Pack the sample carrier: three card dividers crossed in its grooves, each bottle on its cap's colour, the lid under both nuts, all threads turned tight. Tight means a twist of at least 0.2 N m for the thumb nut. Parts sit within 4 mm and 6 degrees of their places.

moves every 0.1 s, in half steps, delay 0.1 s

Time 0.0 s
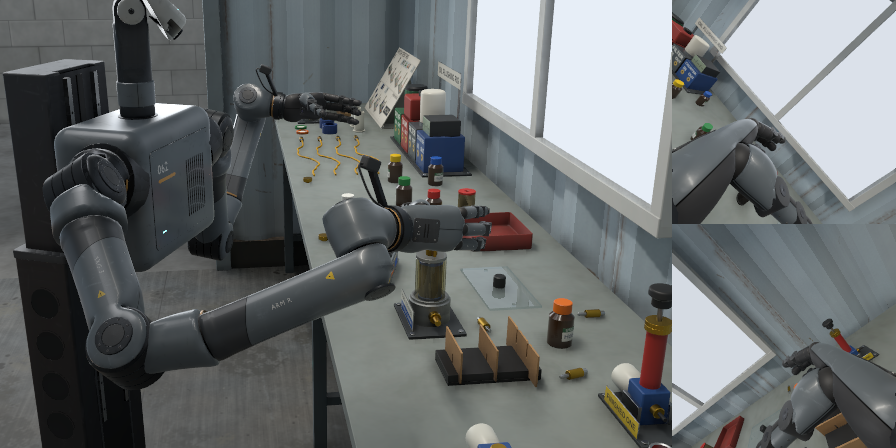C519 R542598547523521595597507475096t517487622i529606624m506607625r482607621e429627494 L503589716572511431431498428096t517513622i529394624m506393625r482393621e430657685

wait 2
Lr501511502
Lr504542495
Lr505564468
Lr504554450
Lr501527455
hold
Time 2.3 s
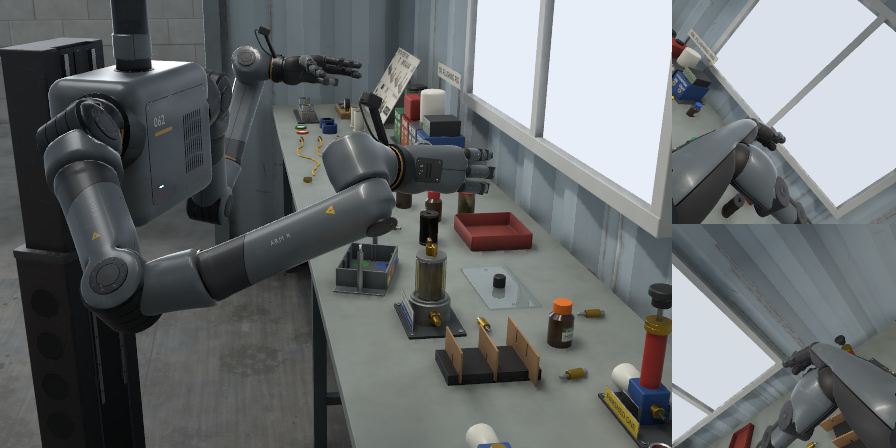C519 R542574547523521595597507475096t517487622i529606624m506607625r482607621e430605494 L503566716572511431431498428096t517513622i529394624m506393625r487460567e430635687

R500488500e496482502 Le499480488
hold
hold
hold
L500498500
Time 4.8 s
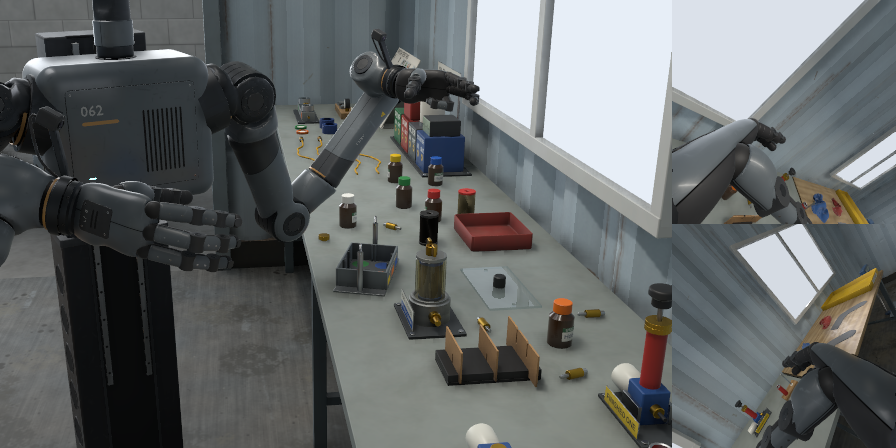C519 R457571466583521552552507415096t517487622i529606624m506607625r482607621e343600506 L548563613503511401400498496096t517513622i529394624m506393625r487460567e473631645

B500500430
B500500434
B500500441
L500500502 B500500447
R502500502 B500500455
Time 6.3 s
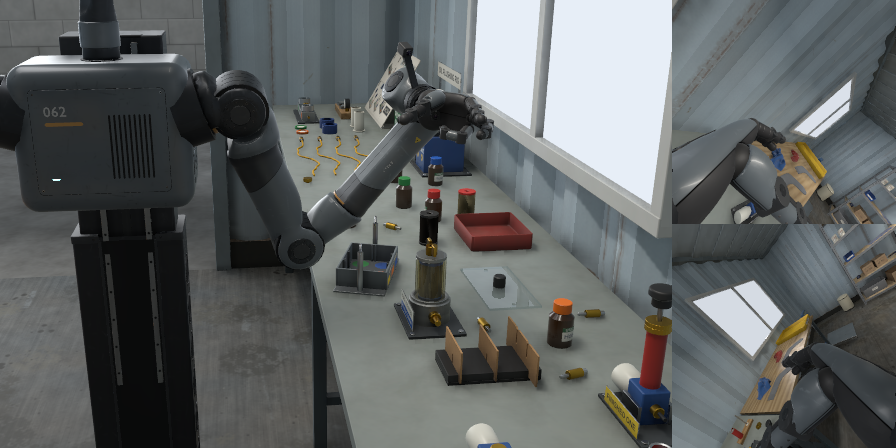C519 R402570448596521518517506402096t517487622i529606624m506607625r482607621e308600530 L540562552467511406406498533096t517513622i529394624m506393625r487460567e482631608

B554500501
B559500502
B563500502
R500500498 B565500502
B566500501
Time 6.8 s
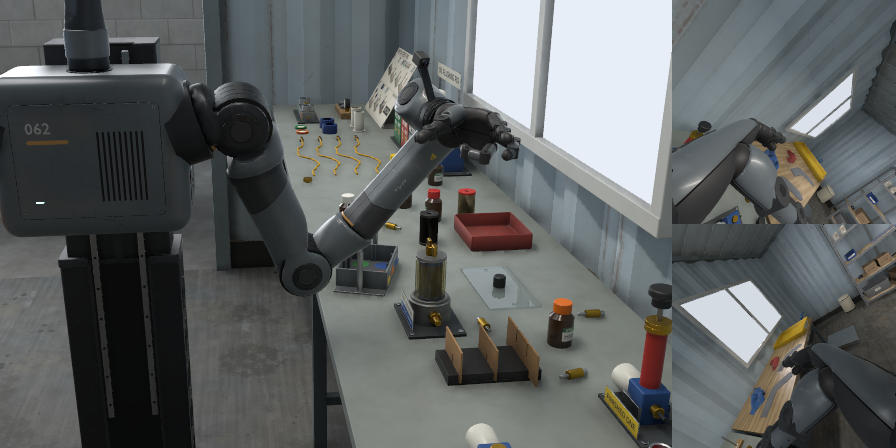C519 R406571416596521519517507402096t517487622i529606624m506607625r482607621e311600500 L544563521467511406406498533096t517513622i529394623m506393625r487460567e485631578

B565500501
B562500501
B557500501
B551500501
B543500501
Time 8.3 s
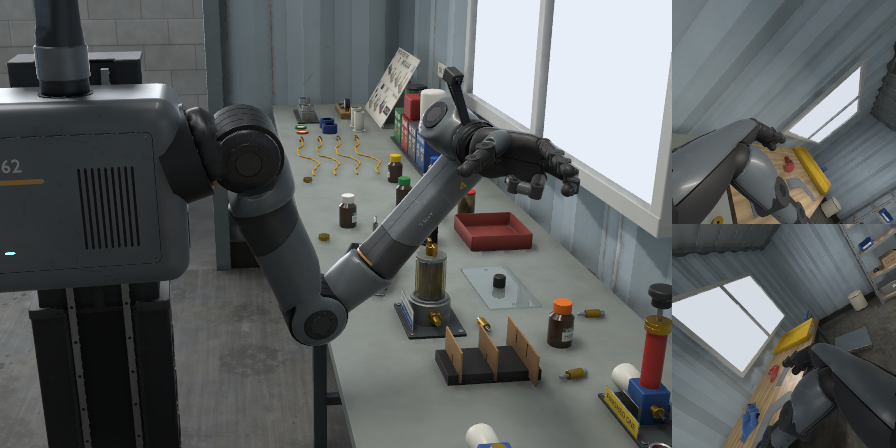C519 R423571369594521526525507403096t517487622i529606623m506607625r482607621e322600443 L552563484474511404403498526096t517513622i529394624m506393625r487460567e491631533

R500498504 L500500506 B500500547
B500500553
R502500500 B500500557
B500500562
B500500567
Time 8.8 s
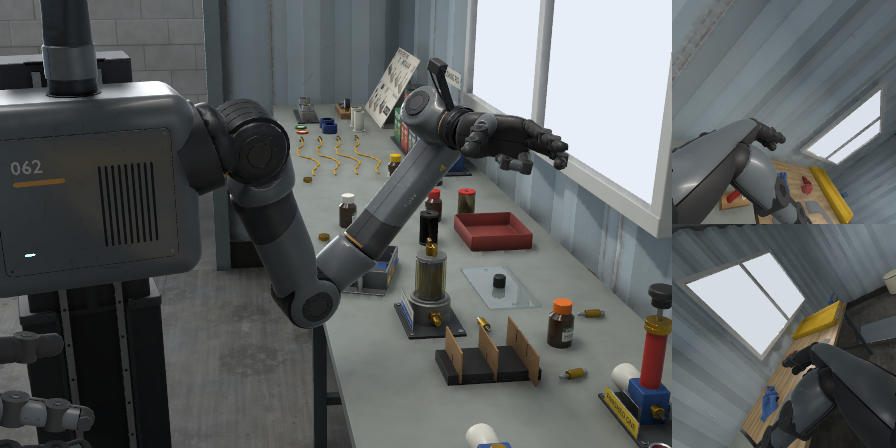C519 R453571375587521544543507410096t517487622i529606623m506607625r482607621e338600428 L557563512493511401400498507096t517513622i529394623m506393625r487460567e487631547

B500500572
B500500576
R502500502 L500500502 B500500579
B500500581
B500500583
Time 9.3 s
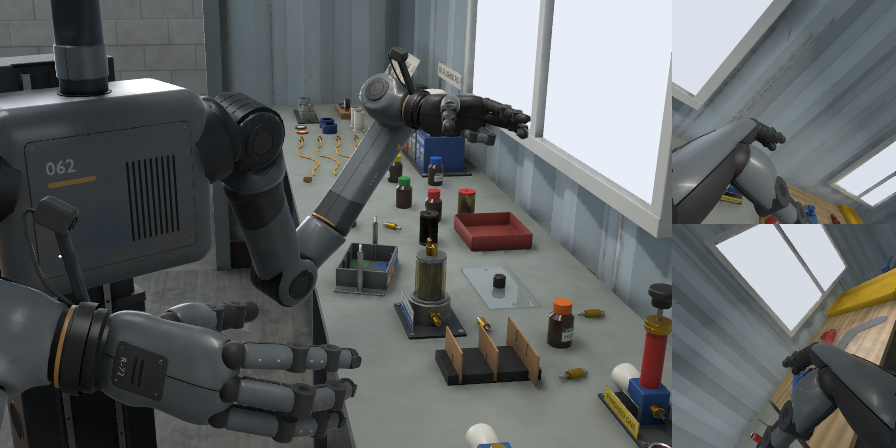C519 R493571392572521566567507426096t517487622i529606623m506607625r482607621e366600412 L554563554521511403402498478096t517513622i529394624m506393625r487460567e478631567

B500500584
L498498502 B500500584
B500500584
B500500584
L500500500 B500500583
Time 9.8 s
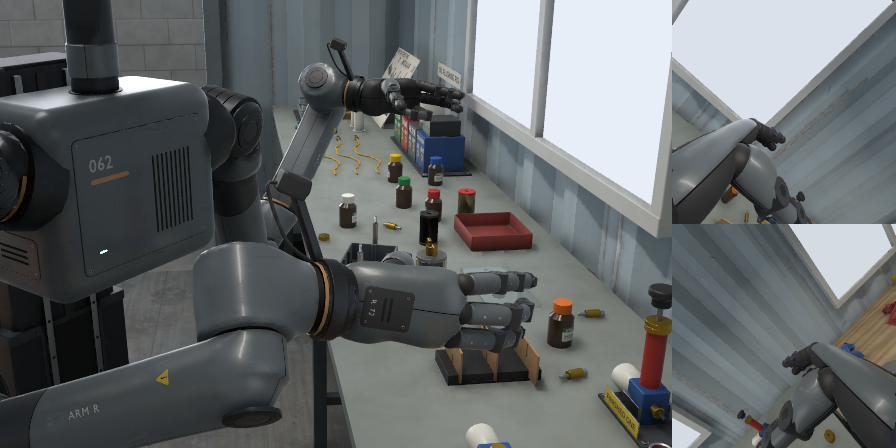C519 R529571425547521585587507450096t517487622i529606623m506607625r482607621e403600404 L537562598550511414414498449096t517513622i529394624m506393625r487460567e461630586

B500500580
B500500578
B500500575
B500500571
B500500566
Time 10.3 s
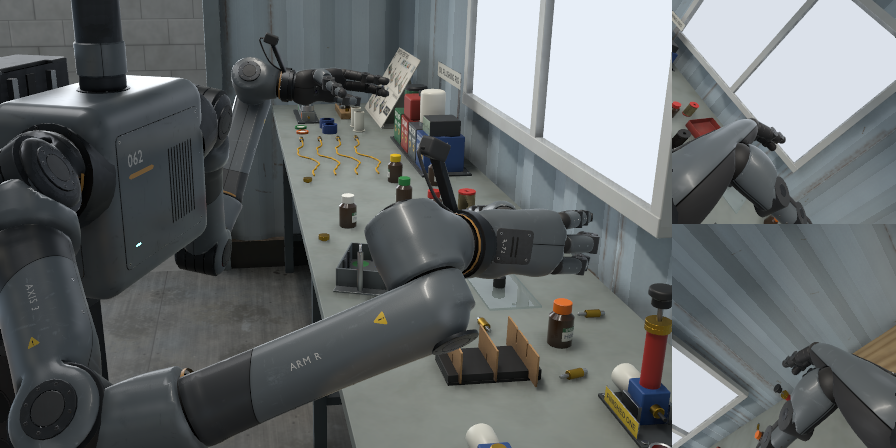C519 R553571464520521596597507478096t517487622i529606623m506607625r482607621e439600408 L510563632573511433433498426096t517513622i529394623m506393625r487460567e439630598

L500500498 B500500561
R498500498 B500500556
B500500551
B500500545
R500498498 B500500539
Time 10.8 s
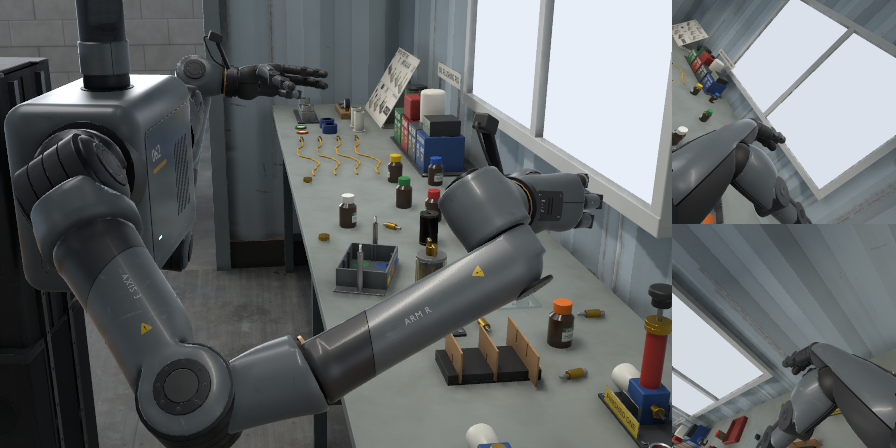C519 R562571497499521598600507500096t517487622i529606623m506607625r482607621e464600417 L484563651586511451451498413096t517513622i529394624m506393625r487460567e421631603

L502500500 B500500532
R500500498 B500500525
L502498498 B500500518
R500500496 L502498498 B500500511
hold
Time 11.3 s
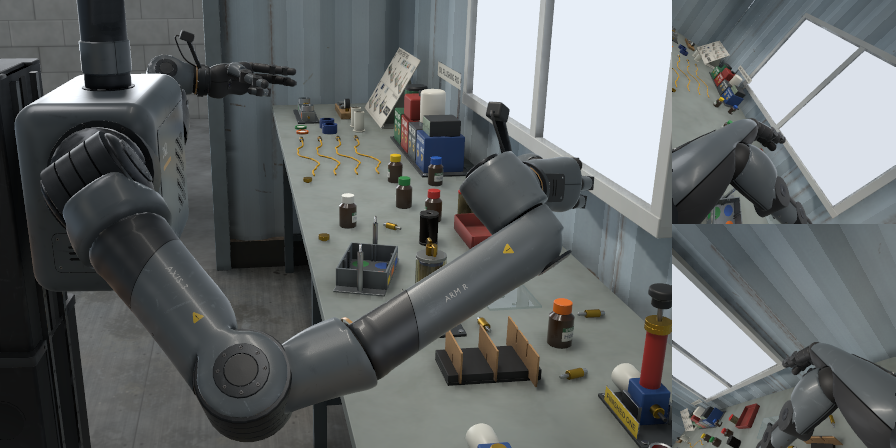C519 R564571512489521597599507510096t517487622i529606623m506607625r482607621e476600424 L470563657591511460460498409096t517513622i529394624m506393625r487460567e412631604

hold
L500500498
hold
hold
hold
L518490499487506489500t500495502i499505501m500506500
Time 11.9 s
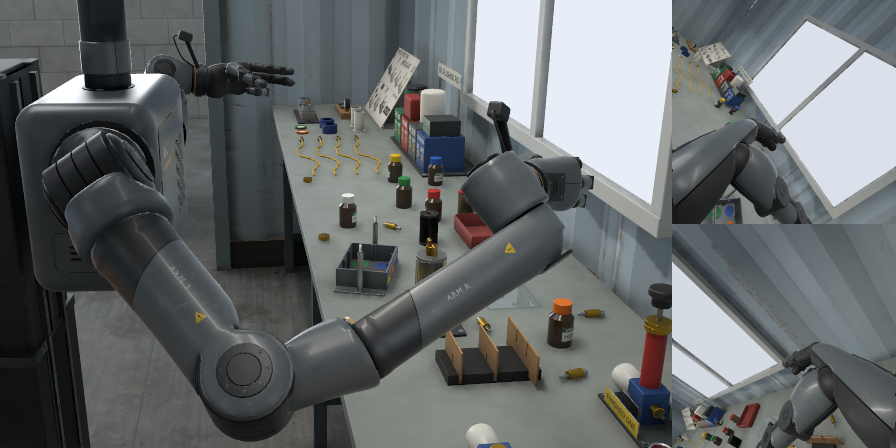C519 R564571512489521597599507510096t517487622i529606623m506607625r482607621e476600424 L470563657591511460460498408096t517513622i529394623m506393625r487460567e412631604

L540478497470512476500t500489502i499511501m500511500
L560466495455518468500t500489502i499511501m500512500
L572458492445524462500t500490500i499512500m500512500
L575450490438530459500t500490500i499512500m500512500e590502495
L575446488434532459500t500490500i499511500m500512500e595500488
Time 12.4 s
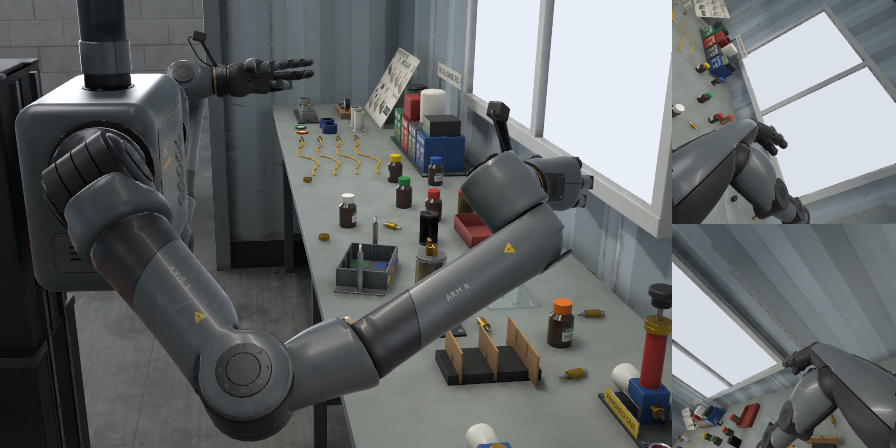C519 R564571512489521597599507510096t517487622i529606623m506607625r482607621e476600424 L482554656583477450445481418079t517501624i528407625m506406625r487460567e423632604

L573444486433536463500t500488500i499511500m500512500e591494484
L571444484431540468500t500489500i499510500m500511500e587490483
L571444484431544470500t500490500i500505500m500505500e585486479
L571444482433548471500t500502500i500501500e582482473
L569444480436550475500t500494499i500505499m500504499r500500499e578476469
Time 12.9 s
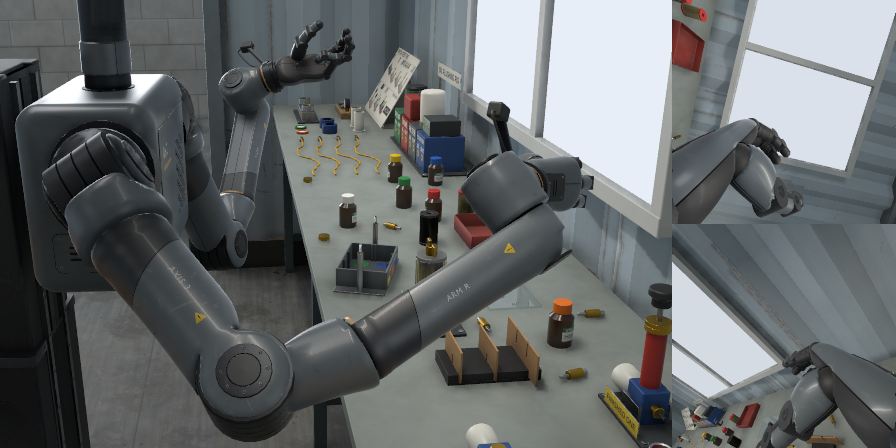C519 R564571512489521597599507510096t517487622i529606623m506607625r482607621e476600424 L500537653547422459413466464046t517486624i526423625m506423625r487460567e448630601

L566446478436552479500t500500499i500502500m500502500r500499500e573474466
L566448474436554483500t500496500m500502500e569472464
L568450470439556485500t500492499i500504499m500504499r500500499
L568450468441560487500t501481497i499509499m500509498r500500497
L567450464441562489500t500498500i500501500m500501500r500501500e534478477
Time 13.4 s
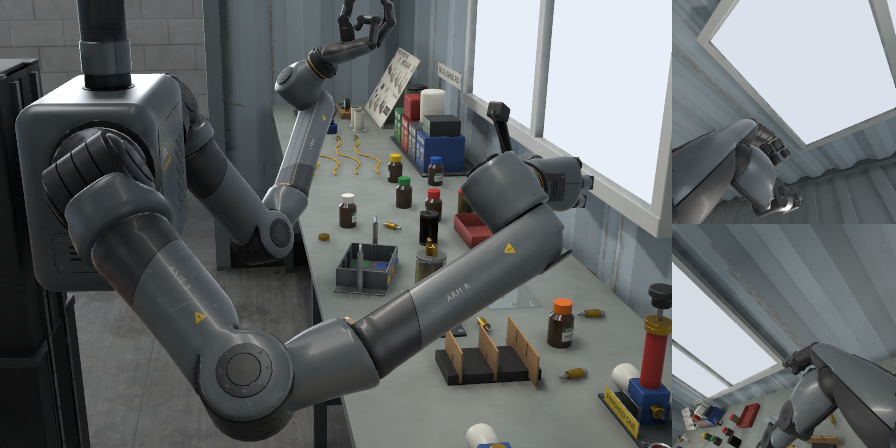C519 R564571512489521597599507510096t517487622i529606623m506607625r482607621e476600424 L518522649517401498406483529040t517482623i526426625m506425624r487459566e469622591

L567452460441562491500t500505501i500496501m500496501e510492497
L565458459443562493500r500500502e503498510
L567462456443564495500e518488495
L568462452444564497500
L566464446444564497500
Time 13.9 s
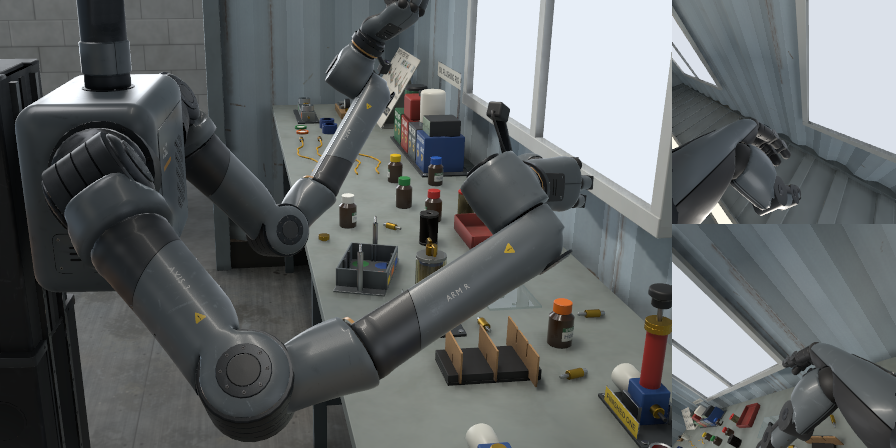C519 R564571512489521597599507510096t517487622i529606623m506607625r482607621e476600424 L537509640521411541440522577039t517481624i526425625m506425624r487460566e475618589

L563468443446564498500
L563472443444564501500
L562478447442564501500
L562486447440560503500
L564494449436558507500
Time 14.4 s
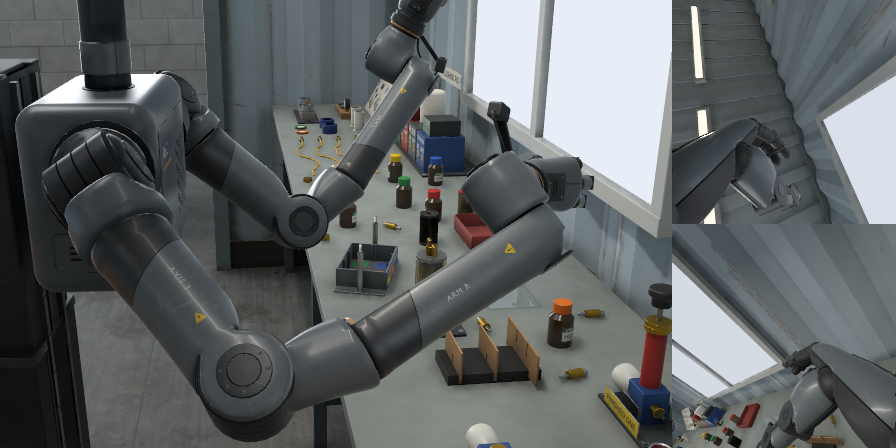C519 R564571512489521597599507510096t517487622i529606623m506607625r482607621e476600424 L556502626552440560491566574040t517481624i526425625m506425624r487460567e484610577

L563508457433552510500
L560524469429544512500
L553548488425530516500
L546570500428516524500e496486446
L539590491448510528500e483526513
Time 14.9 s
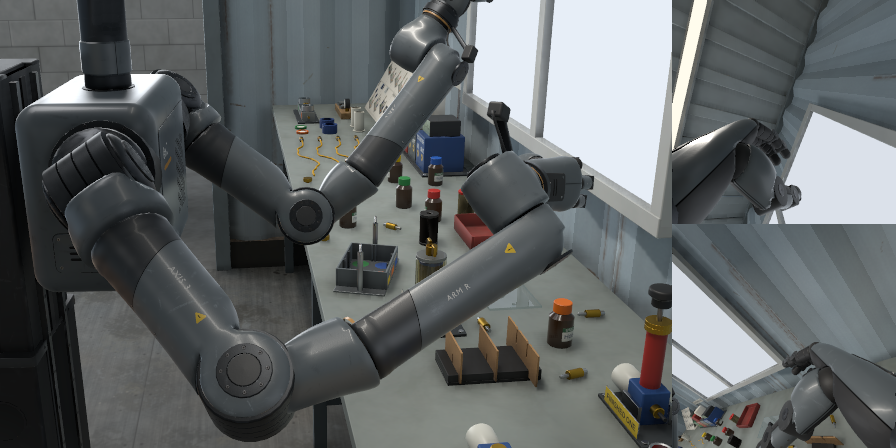C519 R564571512489521597599507510096t517487622i529606623m506607625r482607621e476600424 L575508617582485555507598517040t517481624i526425625m506425624r487460567e487603562

L534600479470510531500e473554566
L536608471483514534500e469556587
L537606463487518533500e471542591
L536604455487518533500e474530592
L532604451487520533500e476518592
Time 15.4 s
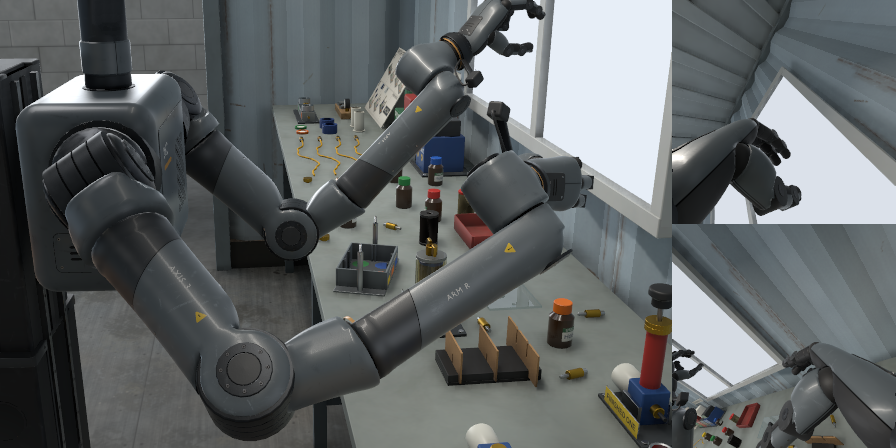C519 R564571512489521597599507510096t517487622i529606623m506607625r482607621e476600424 L586536609587525543478597488040t517481624i526425625m506425624r487460567e480614577

L528606454485520533500e476510578
L525606458485520533500e481508542
L518606456485518533500e485510509
L514604453485518531500
L512604449483520532500
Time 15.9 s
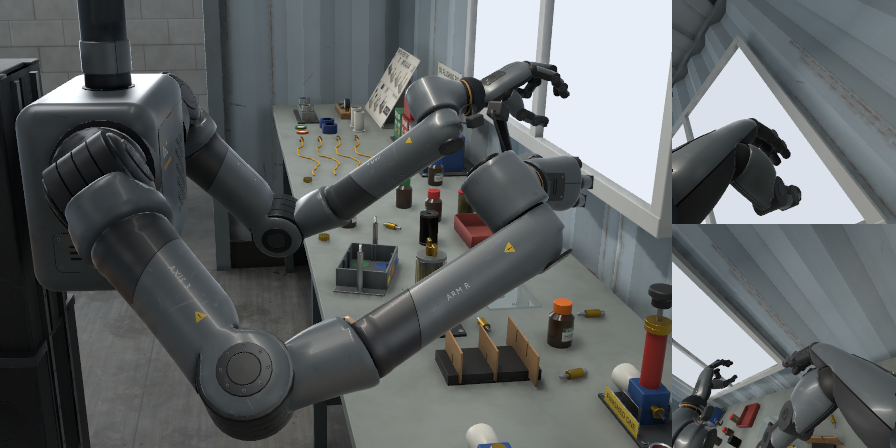C519 R564571512489521597599507510096t517487622i529606623m506607625r482607621e476600424 L593567596580556522447583481040t517481624i526425625m506425624r487460567e474618591

L508606449483520534500
L500604452483518534500e491506507
L496604452483516534500e491504515
L490606453483516536500e491504515
L486604449483518536500
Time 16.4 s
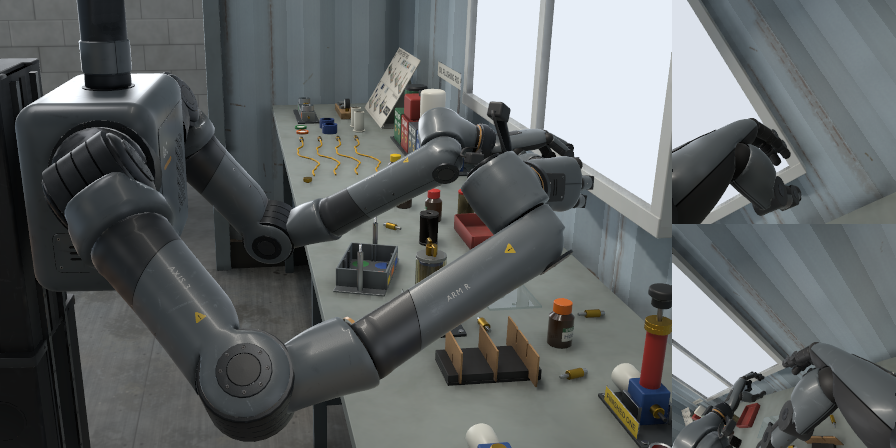C519 R564571512489521597599507510096t517487622i529606623m506607625r482607621e476600424 L594597581560580498422559481040t517481624i526425625m506425624r487460567e471620591

L482604451483518536500
L476604452483516538500
L468604456485514539500
L465602463487512539500e495502506
L466588473489508535500e498498522
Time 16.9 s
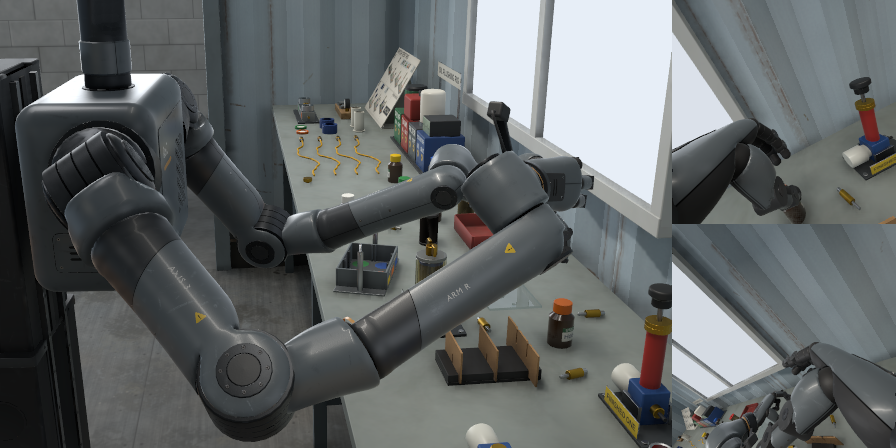C519 R564571512489521597599507510096t517487622i529606623m506607625r482607621e476600424 L588627567528593477404526488040t517481624i526425625m506425624r487460567e469622590

L469570485492506529500e497498514
L477548494496504520500e498500502
L486528497497502514500
L492514499499500508500
L498504500
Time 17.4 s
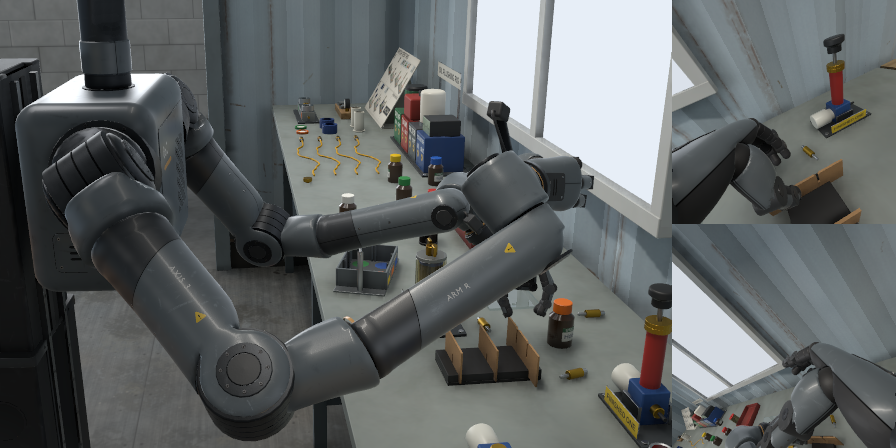C519 R564571512489521597599507510096t517487622i529606623m506607625r482607621e476600424 L580644562503595470400501492040t517481624i526425625m506425624r487460567e468622592

hold
L500500500
L500500500
hold
L500500500t500496500i500503500m500502500
L500510496500498500500t500494500i499506500m500505500
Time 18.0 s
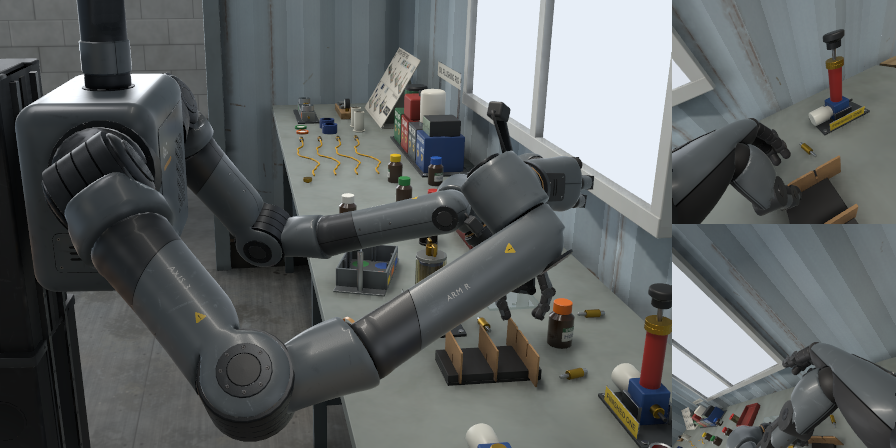C519 R564571512489521597599507510096t517487622i529606623m506607625r482607621e476600424 L579645562502595470400500492040t517481624i526425625m506425624r487460567e468622592

L499520492500496498500
L499530488t500495500i499506500m500505500
L499534488500498500500t500496500i499506500m500505500
L501532490t500496500i499506500m500505500
L501528492t500496500i499506500m500505500
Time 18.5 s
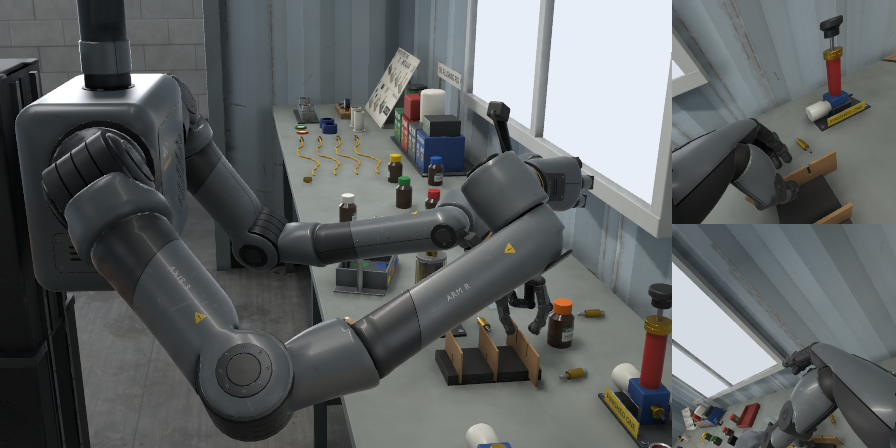C519 R564571512489521597599507510096t517487622i529606623m506607625r482607621e476600424 L580652560504595470401501490024t517473624i525434625m506432624r487460567e467624590

L500520494t500496500i499506500m500505500
L500514496t500496500i499506500m500505500
L500508498t500495500i499506500m500505500
Lt499495500i499507500m500505500
Lt499495500i499507499m500505500
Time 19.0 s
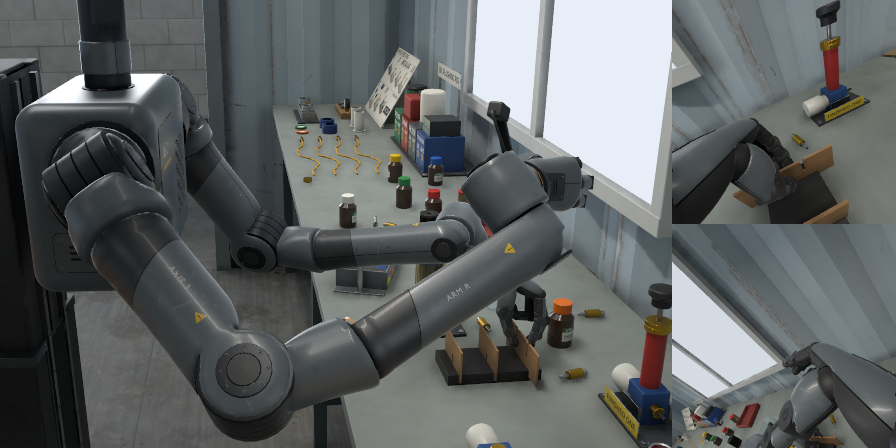C519 R564571512489521597599507510096t517487622i529606623m506607625r482607621e476600424 L580656558504595470401501490010t517467624i524443625m506439625r487460567e466624589

Lt500495500m500505500
Lt500495500m500505500
Lt500500499i500501500m500505500
Lt500496498i500502499m500501499
Lt501491497i500506498m500502498r500500498
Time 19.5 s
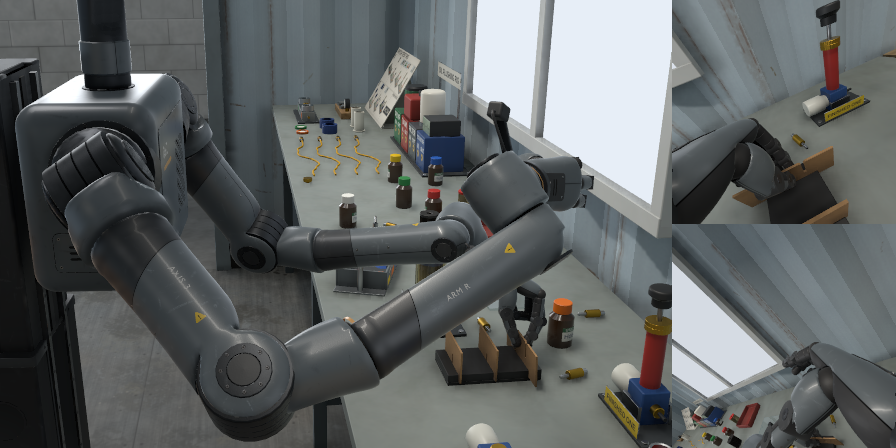C519 R564571512489521597599507510096t517487622i529606623m506607625r482607621e476600424 L580656558504595470401501490001t516464624i524447625m506446625r487460567e466624589

Lt502484495i499508497m500504497r500500497
Lt502484494i499509496m500505497
Lt502485495r500500497
Li499510496r500500497
L500488500
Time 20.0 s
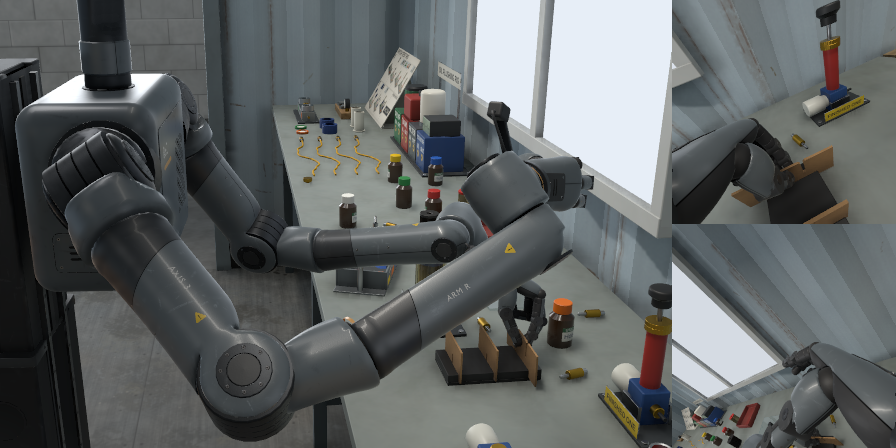C519 R564571512489521597599507510096t517487622i529606623m506607625r482607621e476600424 L580656558504595470401501490000t516461623i524447625m506446623r487460563e466624589

L500462500r500500497
L498434504
L495410508500504500500
L490396521500506500500r500499498
L481394536500508500500
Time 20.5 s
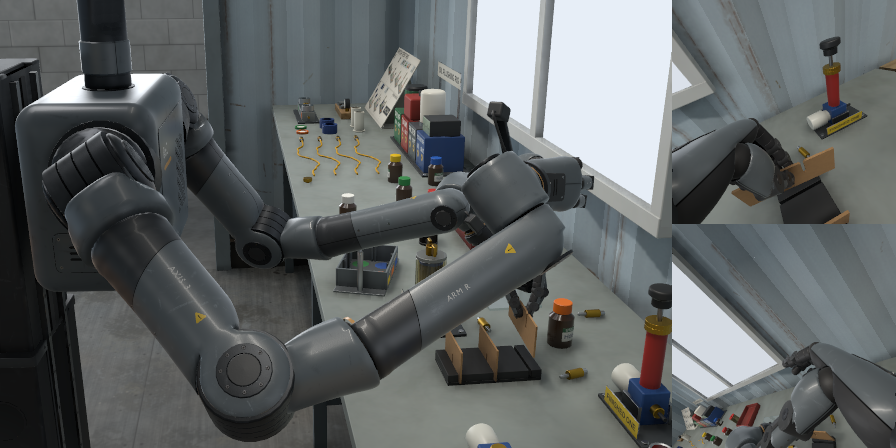C519 R564571512489521597599507510096t517487622i529606623m506607625r482607621e476600424 L579640560504595470400501492000t516461623i524447625m506446623r487460559e468623591

L470400555500508502500
L462412569498508502500m500505498r500499498
L455426584498508500500
L448442595500508502500
L442456599500508502500
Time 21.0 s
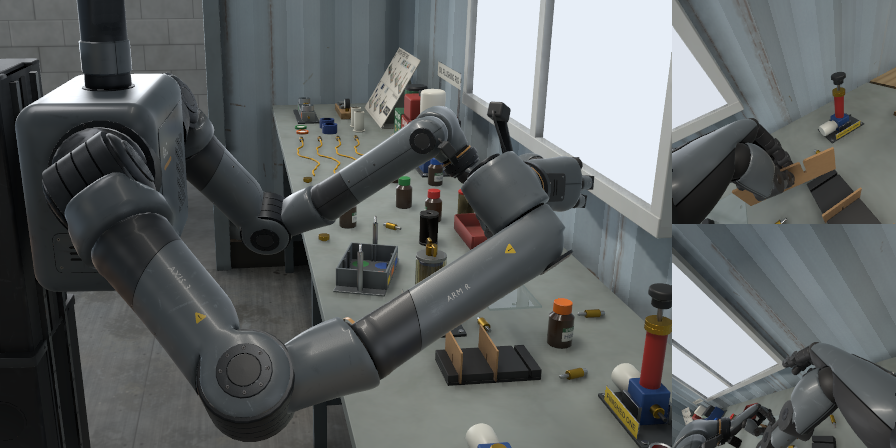C519 R564571512489521597599507510096t517487622i529606623m506607625r482607621e476600424 L569616577502595469400502499000t516461623i524447625m506446624r487458557e469619600

L442468603500510502500
L441478607500510502500
L441486607500508502500
L439494607500508500500
L439500607500508500500
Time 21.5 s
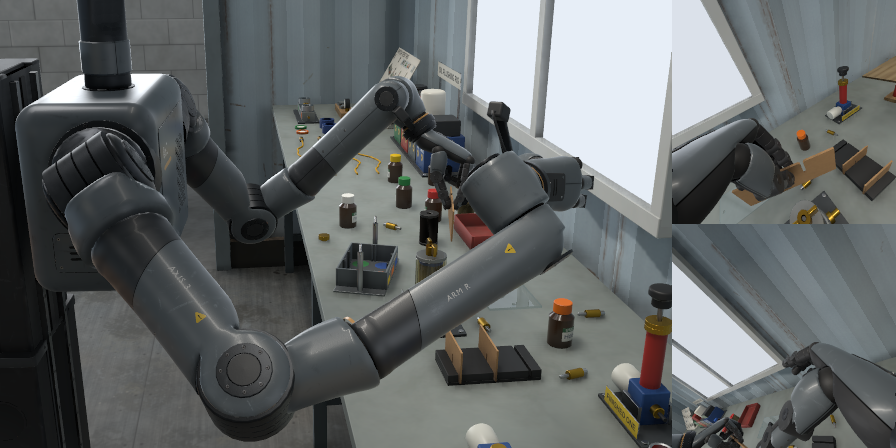C519 R564571512489521597599507510096t517487622i529606623m506607625r482607621e476600424 L552609606499595470400501507000t516461623i524447625m506446624r487458556e460619613

L440506605500508502500
L440512605500508502500
L440518605500508502500
L440524603500508502500e446482547
L440530601500508500500e445480545
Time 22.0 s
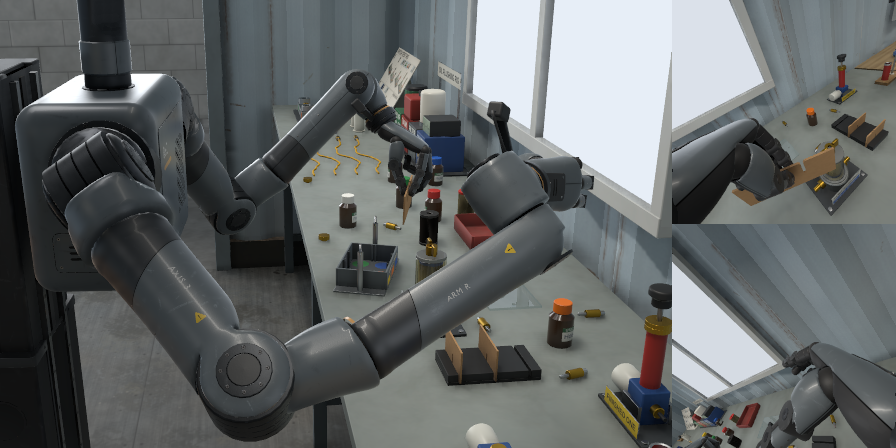C519 R564571512489521597599507510096t517487622i529606623m506607625r482607621e476600424 L535612634497595470401501515000t516461623i524447625m506446624r487458556e448618623

L442536601500508500500
L447544591500508500500
L456550574500506502500
L468550555500504502500
L481544534502504500500
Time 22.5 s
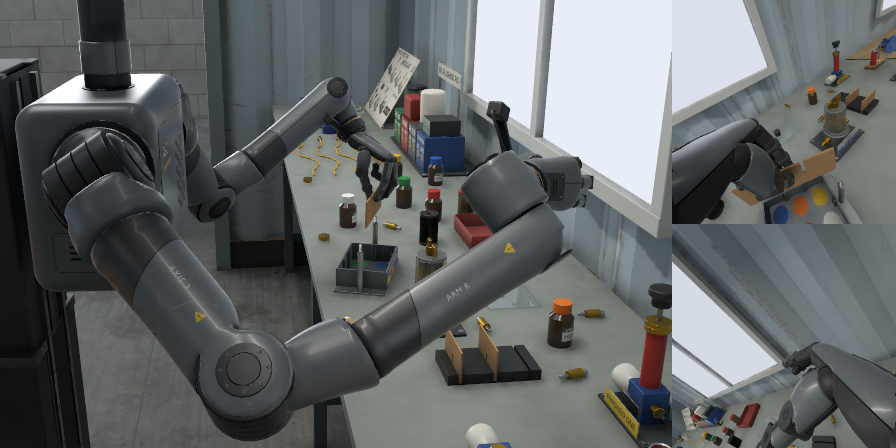C519 R564571512489521597599507510096t517487622i529606623m506607625r482607621e476600424 L521623658494595470402501521000t516461623i524447625m506446624r487458556e437614630

L491538515502504500500
L496536504
L498540500
L500548498
L500548498i499511496r500499500
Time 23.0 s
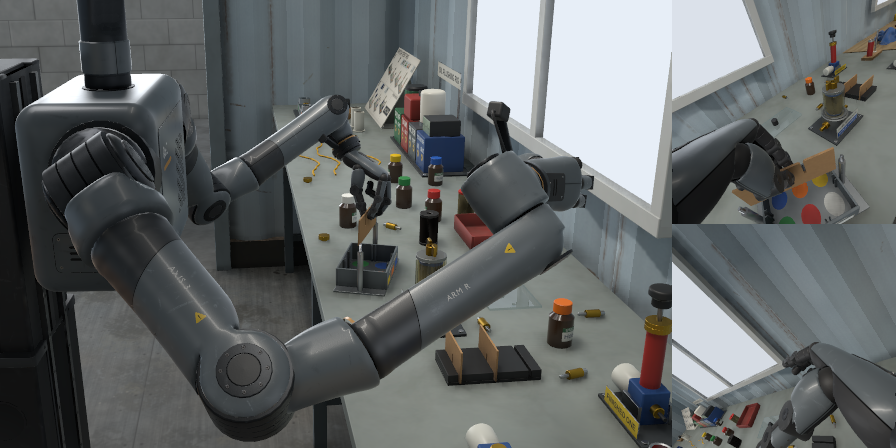C519 R564571512489521597599507510096t517487622i529606623m506607625r482607621e476600424 L519635662494595471403501523000t516461623i524447625m506446624r487458556e435615630

L500540500
L500528500
L500516500
L500506500
L500502498
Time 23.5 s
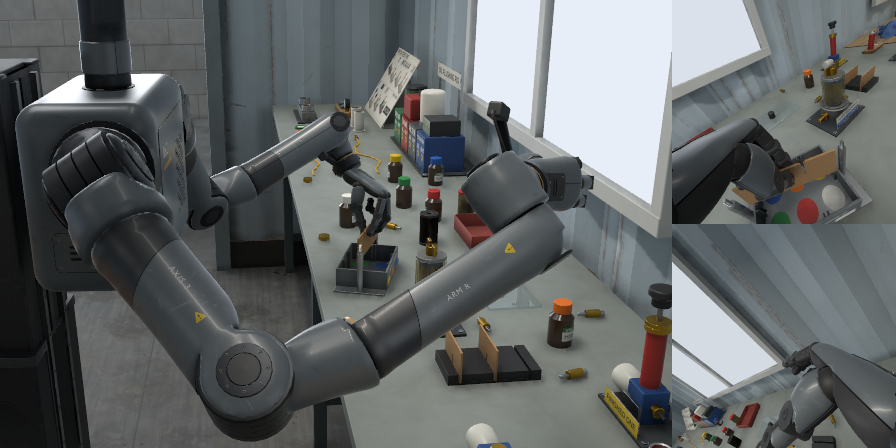C519 R564571512489521597599507510096t517487622i529606623m506607625r482607621e476600424 L519643662494595471403501523000t516462623i524448625m506446624r486457556e434617628

L500502498
hold
hold
L500500500498496498500
L500500500498494498500
L500502498498492496500t503486495i499511495m500505498
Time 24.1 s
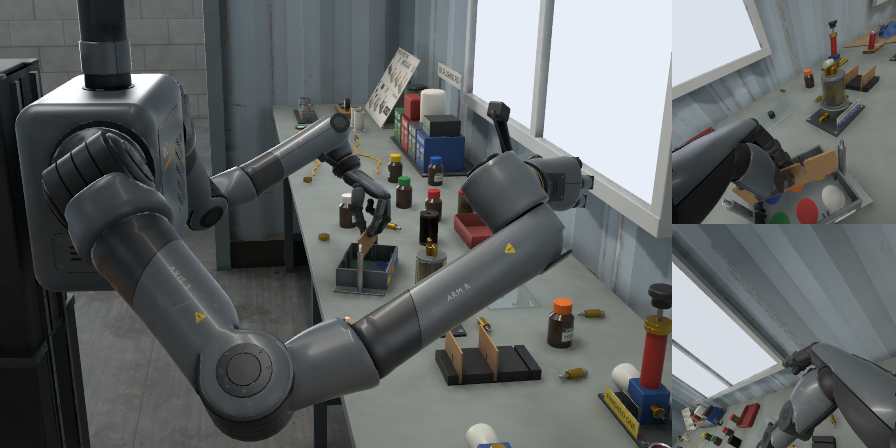C519 R564571512489521597599507510096t517487622i529606623m506607625r482607621e476600424 L519644661495595470402501522000t516462623i524448625m506446624r486457556e434618627

L500502498498490494500
L500502500498490496500
L500498500498492498500
L500500498
hold
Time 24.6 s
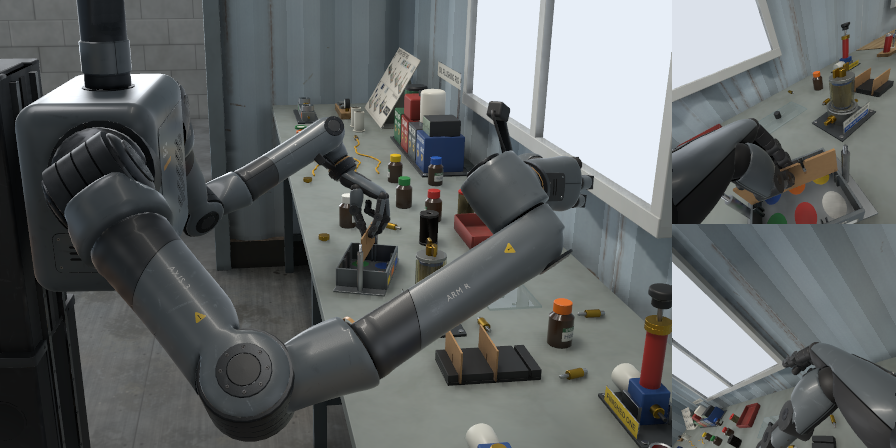C519 R564571512489521597599507510096t517487622i529606623m506607625r482607621e476600424 L520644661500595468401505514000t516462623i524448625m506446624r486457556e432620625

L500502500
hold
hold
hold
L500496498510498497500
L500496496518498495500
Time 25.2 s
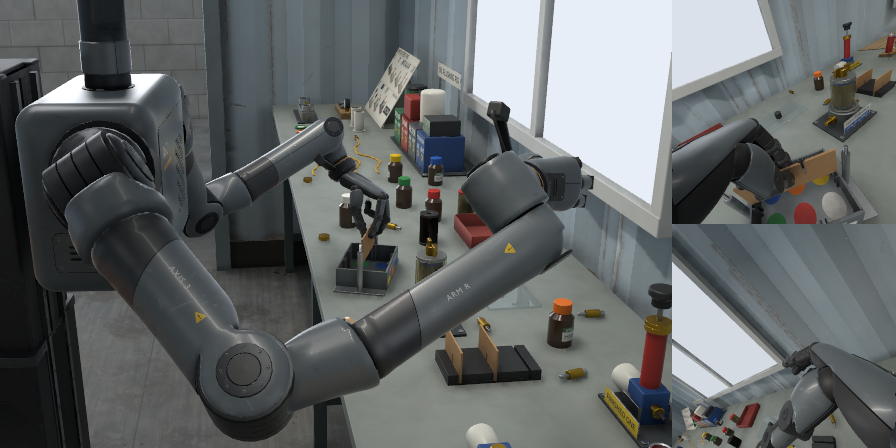C519 R564571512489521597599507510096t517487622i529606623m506607625r482607621e476600424 L520644661501595469401505513000t516462623i524448625m506446624r486457556e432620625

L498504496514500497500
L498512498
L500512500
L500510500
L500508496
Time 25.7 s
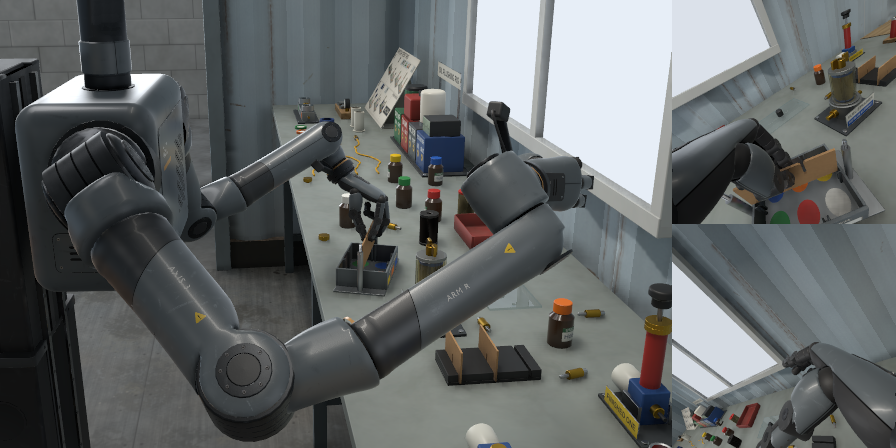C519 R564571512489521597599507510096t517487622i529606623m506607625r482607621e476600424 L520646661503597476401506513000t516462623i524448625m506446624r486457556e429622623

L497506492
L498504496496500500500
L500506502494500500500
L502508506492500501500
L500508506492500503500
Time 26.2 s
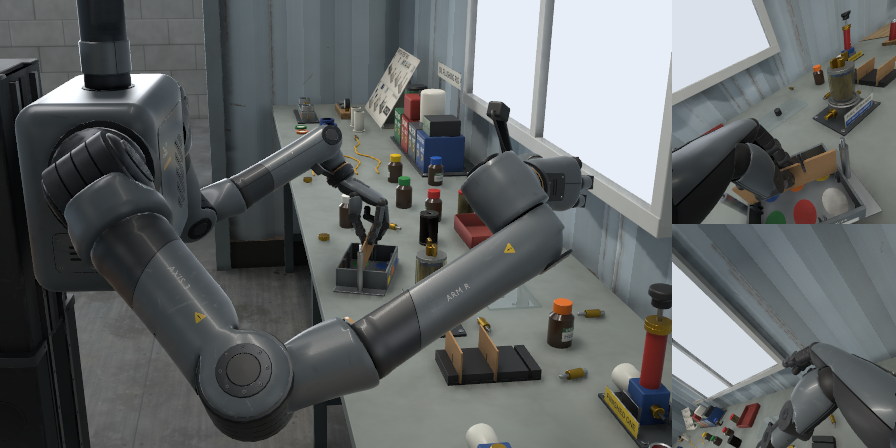C519 R564571512489521597599507510096t517487622i529606623m506607625r482607621e476600424 L520648660502596474401506513000t516462623i524448625m506446624r486457556e429622622

hold
hold
hold
hold
L500510502
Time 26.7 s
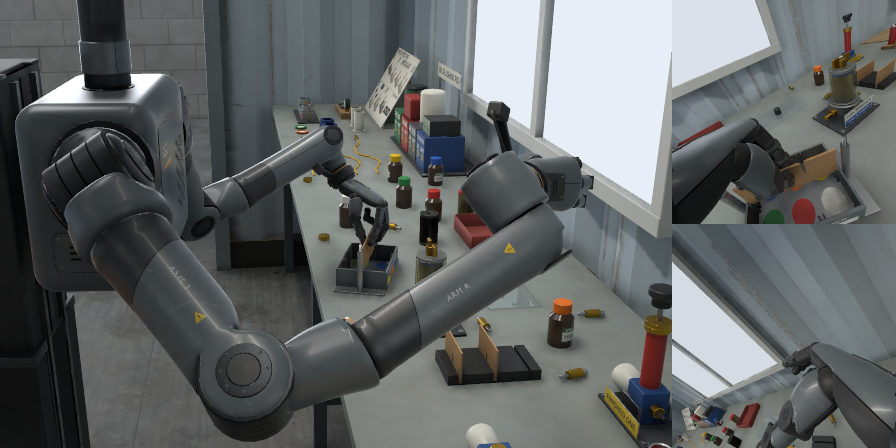C519 R564571512489521597599507510096t517487622i529606623m506607625r482607621e476600424 L519648661501596471401505513000t516462623i524448625m506446624r486457556e430621623

L500522502
L500528500
L500530500
L500526500
L500518500
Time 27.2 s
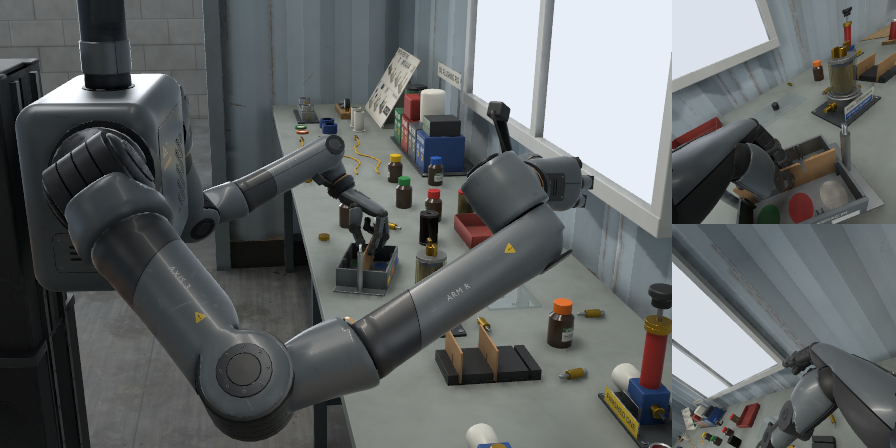C519 R564571512489521597599507510096t517487622i529606623m506607625r482607621e476600424 L520655661501596471401505513000t516462623i524448625m506446624r486457556e430622622

L500510500t504487496i499511495
hold
hold
hold
L500502500t502493498i500506498m500502499
L500500500t499500500i500500501m500500501
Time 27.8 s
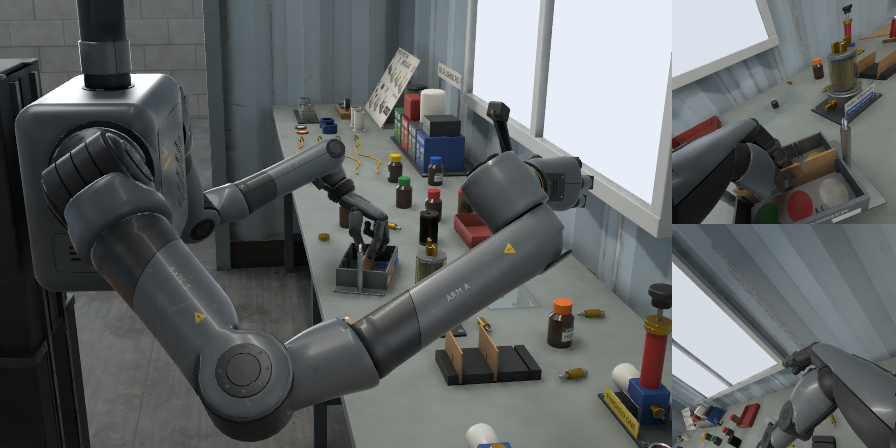C519 R564571512489521597599507510096t517487622i529606623m506607625r482607621e476600424 L520656661502596471401505513000t517462623i524449624m506446624r486457556e430622622

Lt500501500i500499500m500499500
L498496500t500502500i500498500m500498500
L498476500t500502500i500496500m500498499
L502450498t500502500i500499499m500497500
L507422491500498500500t501508499i501487499m500492500r500501504
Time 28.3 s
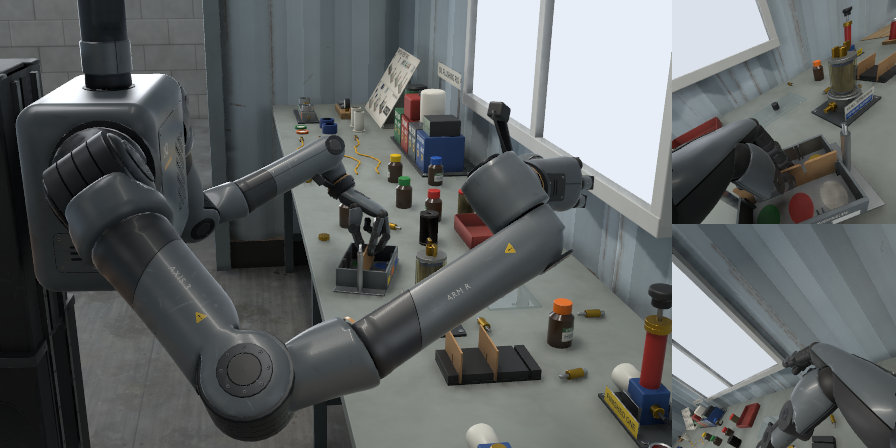C519 R564571512489521597599507510096t517487622i529606623m506607625r482607621e476600424 L520653661501596471401505513003t516465624i524448625m506444624r486457556e430622622

L514406481498496500500t501515499i502477496m500487500r500503506e515492509
L533408459498496500500t501518499i502477498m500483500r500503507e526496502
L547418436498494502500t500511500r500501506
L556432419498494502500t500504500i500495501r500500504
L557444409498494502500i500499501r500500503
